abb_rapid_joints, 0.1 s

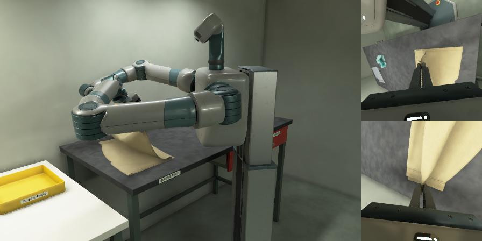R joints 102 48 -116 87 -88 101 -95, 584 -471 953, -30 -37 -88, 68 57 -46, 9. L joints 87 15 -79 113 113 -76 48, 374 -105 1046, -41 -34 -85, 65 54 -53, 4. Torso joints 705. Base. Camera 300 1160 1432, -8 -96 -27, -100 9 -2
T_ROB_R: MoveAbsJ [102.3,48.2,-115.6,87.4,-88.2,101.3,-94.6], vmax, fine, tool0;
T_ROB_R: g_MoveTo 8.7;
T_ROB_L: MoveAbsJ [87.3,14.6,-79.2,113.5,112.7,-76.1,47.6], vmax, fine, tool0;
T_ROB_L: g_MoveTo 4.0;
Set_torso [704.6];
Set_base [0.0,0.0,0.0];

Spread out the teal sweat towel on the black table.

T_ROB_R: MoveAbsJ [99.8,42.4,-118.2,83.2,-89.8,104.5,-94.6], vmax, fine, tool0;
T_ROB_R: g_MoveTo 4.4;
T_ROB_L: MoveAbsJ [78.2,20.3,-78.4,109.4,114.7,-75.5,35.4], vmax, fine, tool0;
T_ROB_L: g_MoveTo 0.7;
Set_base [-0.1,0.0,0.0];
